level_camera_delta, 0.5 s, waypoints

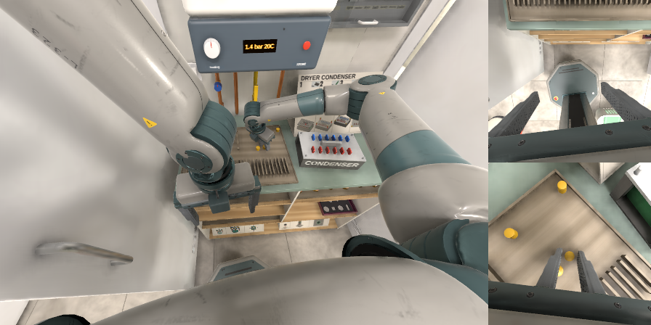R 104 606 564, 27 93 26, 69 0 -72, 32. L -49 401 145, 0 100 0, 97 0 22, 128. Camera 634, 0 80 60, 100 0 0

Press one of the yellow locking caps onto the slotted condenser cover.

R497480496500500500468 L500500500500500500500
